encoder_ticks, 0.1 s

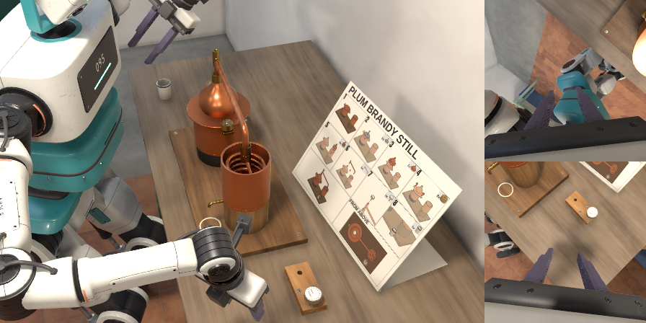R joints 74 66 -75 91 -85 77 -41, 504 -344 130, 13 27 -95, 90 -44 0, 58. L joints 107 77 -87 133 -32 108 -42, 149 248 305, -62 -22 -75, 76 -41 -51, 51. Torso joints 306. Base. Camera 602 -937 1053, -12 73 -67, 99 15 -1
2887,2803,1199,3084,1083,2927,1579,58,3262,2928,1055,3558,1681,3271,1569,51,306,0,0,2048

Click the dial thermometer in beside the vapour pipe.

2887,2802,1199,3084,1083,2927,1580,58,3202,2998,1046,3558,1551,3289,1379,68,306,0,0,2048
